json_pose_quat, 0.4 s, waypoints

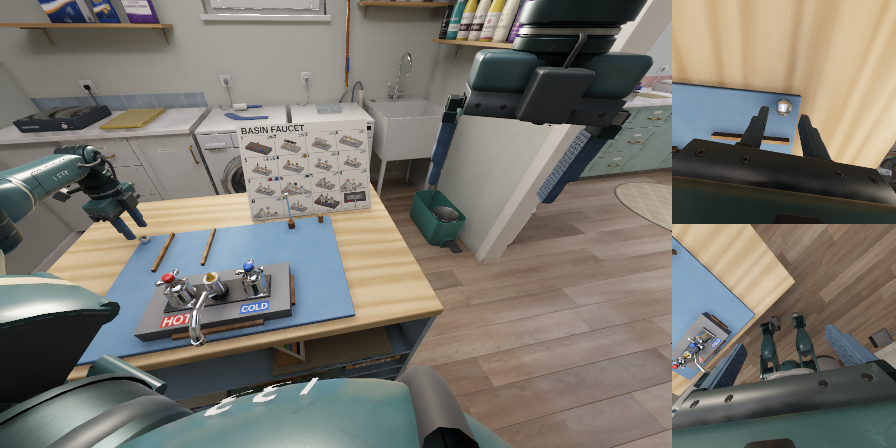R 388 -66 358, 0 0 -100, 0 -100 0, 110. L 366 720 64, 0 0 -100, 92 38 0, 42. Base. Camera 109 28 492, 71 25 -66, 33 -94 0
{"right": {"position": [0.388, -0.066, 0.358], "rotation": [0.000, -1.000, 0.000, 0.000], "gripper": 0.110}, "left": {"position": [0.366, 0.720, 0.064], "rotation": [0.001, 0.556, 0.831, -0.002], "gripper": 0.042}, "base": [0.000, 0.000, 0.000]}

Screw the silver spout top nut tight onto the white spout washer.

{"right": {"position": [0.388, -0.066, 0.357]}, "left": {"position": [0.366, 0.719, 0.027], "gripper": 0.043}}
